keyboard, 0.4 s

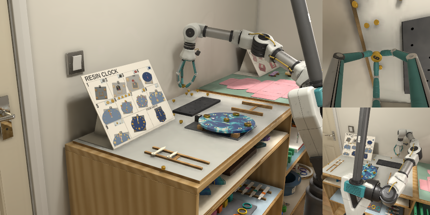R 118 495 1971, -13 99 10, 25 13 -96, 24, tips 0 -17 199, 16 10 199, -17 10 199. Base. Camera 1418, 0 30 95, 100 0 0

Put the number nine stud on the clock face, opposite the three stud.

> d8 s40 i1 q16 l2 x15
